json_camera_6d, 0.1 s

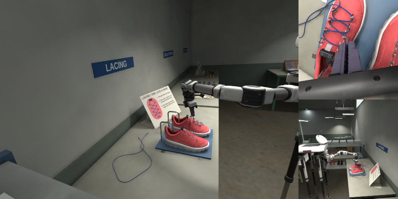R 304 102 1054, 29 86 42, 14 40 -91, 4. Base. Camera 639, -9 -94 -32
{"arm": {"position": [0.304, 0.102, 1.054], "rotation": [0.948, -0.319, 0.000, 0.135, 0.400, -0.906], "gripper": 0.004}, "base": [0.000, 0.000, 0.000]}

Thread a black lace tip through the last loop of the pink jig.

{"arm": {"position": [0.307, 0.087, 1.061], "rotation": [0.934, -0.136, -0.330, -0.268, 0.345, -0.900], "gripper": 0.000}, "base": [0.000, 0.000, 0.000]}
